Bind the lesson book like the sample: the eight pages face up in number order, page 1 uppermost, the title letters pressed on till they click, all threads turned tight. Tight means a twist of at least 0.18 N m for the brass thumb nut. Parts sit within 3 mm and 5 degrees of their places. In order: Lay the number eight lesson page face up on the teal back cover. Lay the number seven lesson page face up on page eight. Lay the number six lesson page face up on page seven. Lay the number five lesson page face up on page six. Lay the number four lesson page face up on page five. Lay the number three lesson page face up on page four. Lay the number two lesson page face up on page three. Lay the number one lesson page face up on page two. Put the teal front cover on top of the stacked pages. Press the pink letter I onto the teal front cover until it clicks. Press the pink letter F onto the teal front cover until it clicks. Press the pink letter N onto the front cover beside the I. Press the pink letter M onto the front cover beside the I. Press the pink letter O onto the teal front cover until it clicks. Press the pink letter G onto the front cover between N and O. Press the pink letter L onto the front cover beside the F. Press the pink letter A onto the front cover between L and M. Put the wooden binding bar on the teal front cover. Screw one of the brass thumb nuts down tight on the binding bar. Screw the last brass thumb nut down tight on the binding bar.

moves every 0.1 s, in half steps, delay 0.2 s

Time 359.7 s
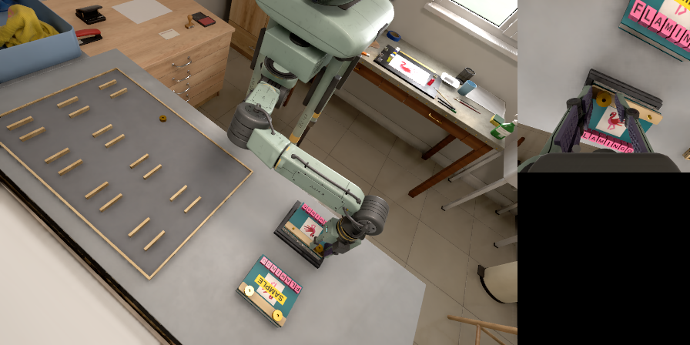C553 R597674310500600500403500523040e526617366

hold
R500498500
R496484505
R490462509500498500500
R470456525500494500500
R440470549502486501500
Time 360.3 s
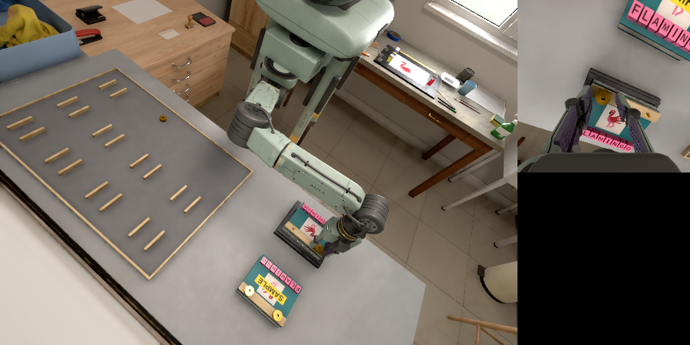C553 R596670311500600500402500522040e525616367

R417488568502482501500
R412498575501480498500e400496560
R412502575501480498500e405498566
R412504575502480501500e412502569
